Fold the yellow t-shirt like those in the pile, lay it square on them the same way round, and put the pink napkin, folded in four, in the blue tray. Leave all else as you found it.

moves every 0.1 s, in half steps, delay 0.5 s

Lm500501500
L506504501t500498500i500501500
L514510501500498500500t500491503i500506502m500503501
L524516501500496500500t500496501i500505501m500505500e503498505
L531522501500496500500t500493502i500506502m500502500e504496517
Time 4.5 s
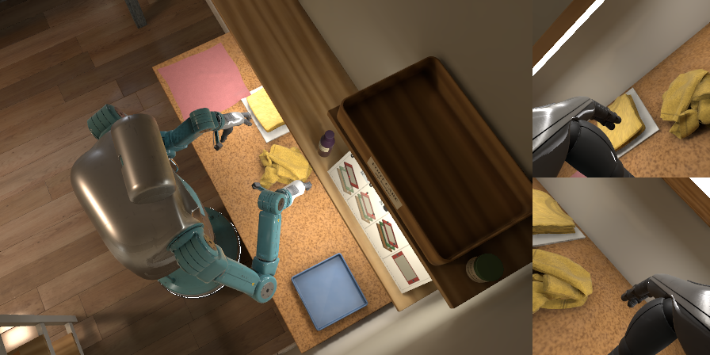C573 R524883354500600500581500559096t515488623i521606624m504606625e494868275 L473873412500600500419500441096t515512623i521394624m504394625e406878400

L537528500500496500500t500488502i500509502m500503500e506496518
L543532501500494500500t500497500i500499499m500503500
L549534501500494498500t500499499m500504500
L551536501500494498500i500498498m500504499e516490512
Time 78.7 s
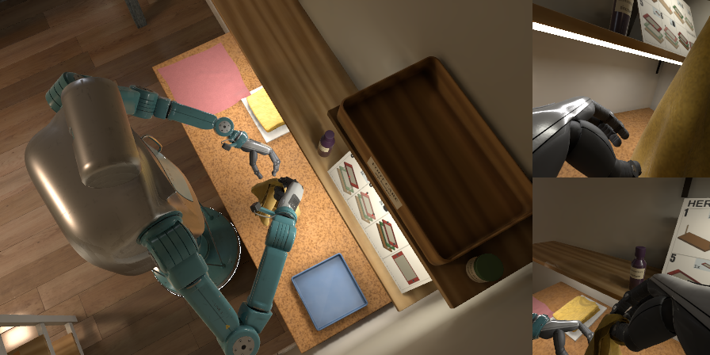C573 R510814342464579550577494564000t516545622i525554625m504555624e483799237 L501870371523557421403509478033t515477624i521429625m504429625e401820415

L494480527
L495484521t501503500i500497500m500497500
L495488515
L496492507
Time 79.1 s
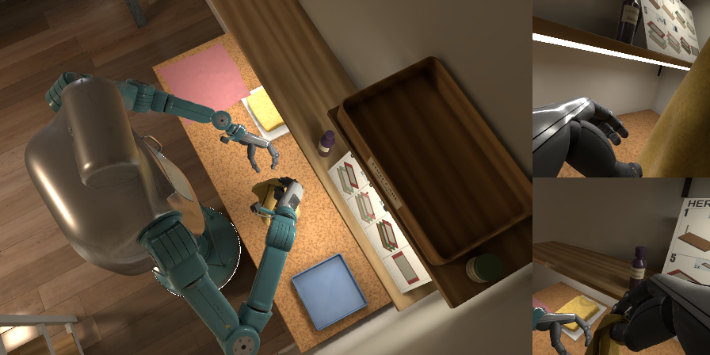C573 R510814342464579550577494564000t516545622i525554625m504555624e483799237 L499867376523558422403509478038t515480624i521426625m504427625e399819419

L499498504t500501500
hold
hold
hold
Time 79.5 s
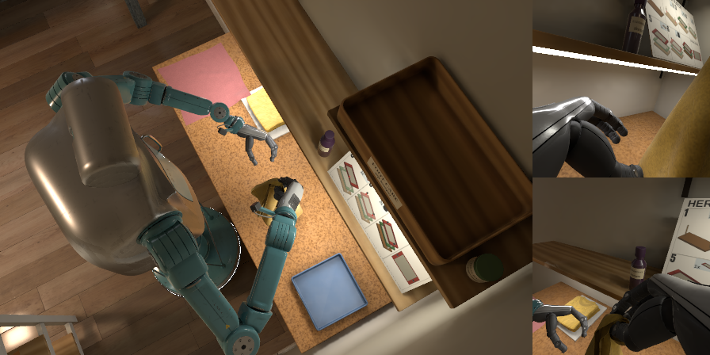C573 R510814342464579550577494564000t516545622i525554625m504555624e483798237 L498863381523558421403509478044t515483624i521423625m504423625e397816425

hold
hold
R504498509496502499500 L498498502500502500500
R510496519493504496500 L493498505500504500500
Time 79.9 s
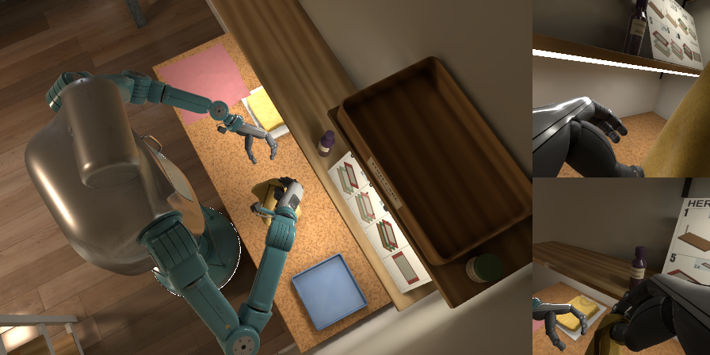C573 R510814342464579550577494564000t516545622i525554625m504555624e483798237 L498862382523558421403509478046t515484624i521422625m504423625e396816426

R516492528489506493500 L490496508500506500500
R519490535488508491500 L488496510500508500500
R520490537486510489500 L487494511500508500500
R520490537486512489500 L485494511500510500500
R517488534486512491500 L483492513500512500500
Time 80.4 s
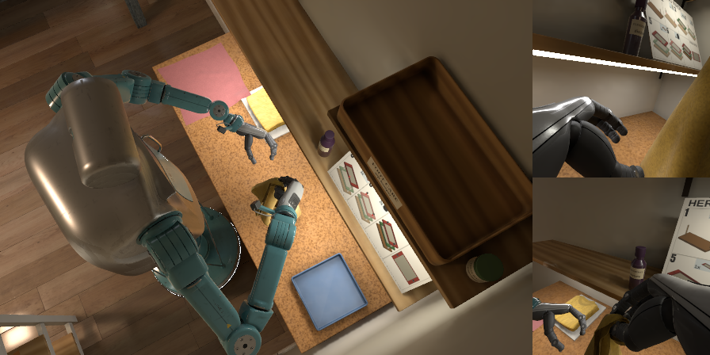C573 R511813343465580549577495563000t516545622i525554625m504555624e483799238 L497862382522558421403509479046t515484624i521422625m504423625e396816426

R510490529486512491500 L480492514500512500500
R503492521486514491500 L480492514498512500500
R497492514487516493500 L481492512500512500500
R494492509488520497500 L480492514500512500500
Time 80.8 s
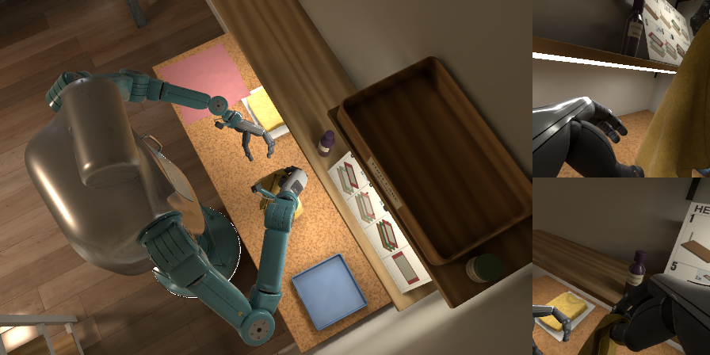C573 R515812350473586543581495559000t516545622i525554625m504555624e492800247 L495861384518558420402509484046t515484624i521422625m504423625e395816427

R494494509488524497500 L480490516500514500500
R493494511486526497500 L480492514500514502500
R493492511484526498500 L480492514500512500500
R496492509484528500500 L483492513500510500500
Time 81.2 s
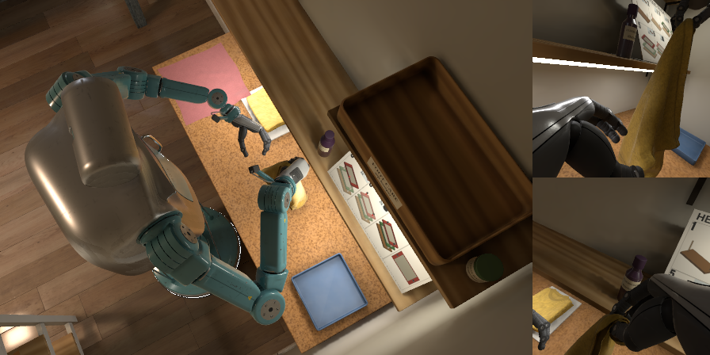C573 R518810355483592536586496551000t516545622i525554625m504555624e499803260 L490859386511557419401509493046t515484624i521422625m504423625e393815429

R493492511485528501500e520490566 L483494513500510500500
R491492512486528499500e549446546 L485494511500510500500
R493494513486528499500e578388526 L488494510500508500500
R498494508485528501500e580358520 L492496507500506500500
